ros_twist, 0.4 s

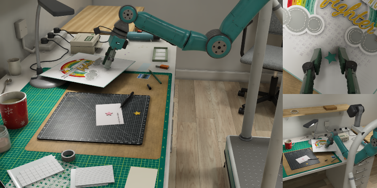R 1014 94 803, 39 15 -91, 35 -94 0, 33. Camera 712 1448 1344, 10 -89 -45, -99 -11 0

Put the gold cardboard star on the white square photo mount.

twist: {linear: {x: -0.007, y: 0.012, z: 0.045}, angular: {x: 0.01, y: -0.01, z: 0.01}}
gripper: {position: 0.033}
